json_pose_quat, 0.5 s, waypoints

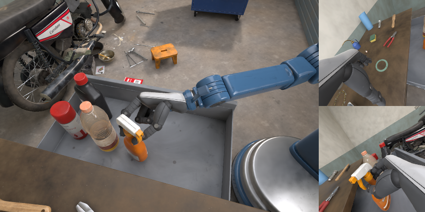R 753 -413 151, 86 32 -39, 38 -92 7, 21, tips 21 48 175, 33 88 177, 9 93 177, -15 61 79, -31 60 72. L 643 -13 280, 0 0 -100, -100 0 0, 136, tips 21 16 175, 30 -149 177, 6 -149 178, -18 -150 173, -40 -147 146. Camera 784 -156 640, -26 -51 -82, -86 50 -4
{"right": {"position": [0.753, -0.413, 0.151], "rotation": [0.076, -0.815, -0.181, -0.546], "gripper": 0.021, "thumb": [0.021, 0.048, 0.175], "index": [0.033, 0.088, 0.177], "middle": [0.009, 0.093, 0.177], "ring": [-0.015, 0.061, 0.079], "little": [-0.031, 0.060, 0.072]}, "left": {"position": [0.643, -0.013, 0.280], "rotation": [0.000, 0.707, -0.707, -0.001], "gripper": 0.136, "thumb": [0.021, 0.016, 0.175], "index": [0.030, -0.149, 0.177], "middle": [0.006, -0.149, 0.178], "ring": [-0.018, -0.150, 0.173], "little": [-0.040, -0.147, 0.146]}}

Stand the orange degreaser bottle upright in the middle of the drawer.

{"right": {"position": [0.751, -0.412, 0.142], "rotation": [0.075, -0.816, -0.181, -0.544], "gripper": 0.007, "thumb": [0.025, 0.063, 0.170], "index": [0.032, 0.081, 0.175], "middle": [0.009, 0.084, 0.174], "ring": [-0.015, 0.062, 0.079], "little": [-0.030, 0.059, 0.073]}}
